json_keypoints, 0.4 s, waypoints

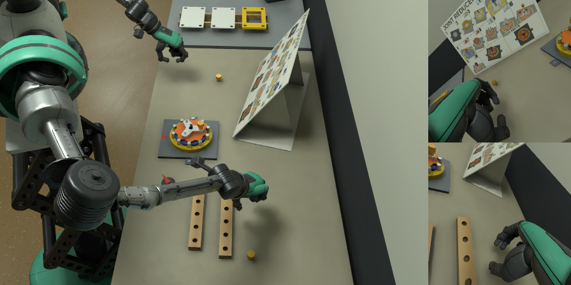R 440 -361 68, 1 1 -100, 85 52 2, 30, tips 15 24 125, 24 70 125, 6 70 125, -10 40 66, -22 39 59. L 396 258 100, 1 0 -100, -94 34 -1, 11, tips 17 -28 106, 17 -66 108, 6 -44 74, -10 -40 66, -21 -39 59. Base. Camera 141 -1041 1051, 21 67 -72, 95 -30 0
{"right": {"points": [438.2, -362.0, 187.8, 418.3, -374.2, 67.4, 461.3, -347.9, 68.3], "thumb": [15.4, 24.4, 124.7], "index": [23.8, 69.8, 125.3], "middle": [6.3, 69.7, 125.3], "ring": [-10.1, 40.2, 65.6], "little": [-21.6, 39.4, 59.2]}, "left": {"points": [395.0, 258.5, 219.6, 381.1, 263.3, 99.5, 410.4, 252.8, 99.7], "thumb": [17.1, -28.4, 106.1], "index": [17.5, -65.5, 107.7], "middle": [6.1, -43.5, 74.1], "ring": [-9.9, -40.3, 65.8], "little": [-20.9, -39.5, 59.2]}, "base": [0.0, 0.0, 0.000]}

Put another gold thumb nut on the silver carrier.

{"right": {"points": [410.2, -497.2, 168.7, 397.5, -515.4, 48.2, 424.0, -472.9, 49.4], "thumb": [15.3, 24.2, 124.7], "index": [23.8, 69.6, 125.9], "ring": [-10.2, 40.7, 65.2], "little": [-20.9, 39.7, 58.5]}, "left": {"points": [395.3, 258.4, 219.6, 381.3, 263.2, 99.5, 410.5, 252.8, 99.7], "thumb": [18.0, -28.3, 106.3], "index": [17.5, -65.8, 107.5], "middle": [6.1, -43.7, 73.6], "ring": [-9.9, -40.3, 65.6], "little": [-21.1, -39.1, 59.2]}}
